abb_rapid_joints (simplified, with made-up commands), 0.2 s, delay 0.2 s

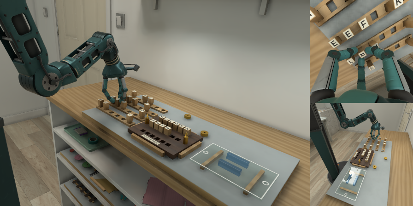R joints 24 10 106 3 -81 160, 444 -181 61, -10 -15 -98, -99 11 8, 24, tips 0 -20 153, 17 10 153, -18 10 153. Torso joints 752. Base. Camera -396 -437 402, 92 11 -37, 14 -99 6
MoveAbsJ [23.7,10.4,106.4,3.3,-80.8,159.6], v10, fine, tool0;
g_MoveTo 23.8;
Set_thumb [0.0,-19.9,152.7];
Set_index [17.4,10.1,152.7];
Set_middle [-17.8,10.3,152.6];
Set_torso [752.3];
Set_base [0.0,0.0,0.0];

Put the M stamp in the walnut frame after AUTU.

g_MoveTo 4.5;
Set_thumb [0.0,-13.3,151.4];
Set_index [9.6,6.0,150.4];
Set_middle [-10.4,6.5,150.3];
